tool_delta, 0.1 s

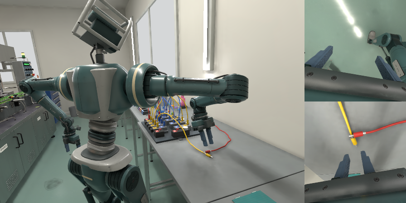R 259 405 764, 18 93 -34, 88 1 48, 29. L -558 541 997, 1 100 -1, 88 -2 -47, 110. Base. Camera 1332, -1 22 97, 100 6 0

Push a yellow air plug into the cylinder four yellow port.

R500500500500500500500 L500500500 B500500500
